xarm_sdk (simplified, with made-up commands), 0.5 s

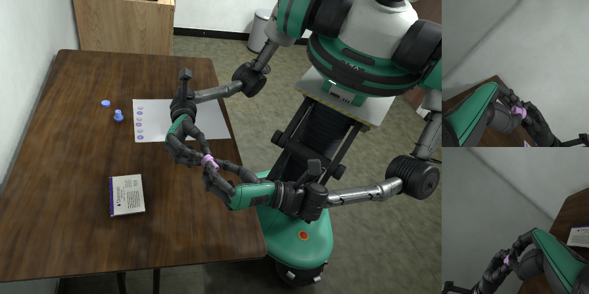R 557 -155 171, 18 98 2, 98 -18 -1, 10, tips 15 35 123, 23 58 124, 5 63 124, -10 43 56, -22 41 51. L 564 -117 169, -15 -99 -2, -99 15 0, 10, tips 14 -33 124, 24 -57 124, 6 -59 125, -10 -43 56, -22 -42 51. Camera 965 86 655, -65 -32 -69, -57 81 16
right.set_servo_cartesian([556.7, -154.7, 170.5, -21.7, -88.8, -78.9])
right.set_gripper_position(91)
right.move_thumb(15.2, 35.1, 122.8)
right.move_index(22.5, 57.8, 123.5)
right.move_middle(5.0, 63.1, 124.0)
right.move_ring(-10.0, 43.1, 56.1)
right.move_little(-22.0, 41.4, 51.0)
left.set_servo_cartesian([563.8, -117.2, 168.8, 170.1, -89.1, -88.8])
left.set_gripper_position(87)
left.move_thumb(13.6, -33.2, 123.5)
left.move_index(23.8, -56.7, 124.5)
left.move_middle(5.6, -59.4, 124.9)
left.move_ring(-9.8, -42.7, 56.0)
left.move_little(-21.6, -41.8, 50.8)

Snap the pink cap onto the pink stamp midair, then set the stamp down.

right.set_servo_cartesian([555.6, -157.3, 170.2, -19.0, -88.7, -81.3])
right.set_gripper_position(0)
right.move_thumb(18.9, 60.8, 110.9)
right.move_index(21.2, 49.5, 120.4)
right.move_middle(5.1, 50.0, 118.9)
right.move_ring(-10.3, 42.5, 56.4)
right.move_little(-21.7, 41.4, 50.9)
left.set_servo_cartesian([562.2, -115.2, 169.6, 169.6, -89.1, -88.7])
left.set_gripper_position(0)
left.move_thumb(15.4, -45.2, 120.1)
left.move_index(22.9, -52.3, 123.1)
left.move_middle(5.5, -52.2, 121.9)
left.move_ring(-9.9, -42.8, 55.8)
left.move_little(-21.3, -41.9, 50.8)
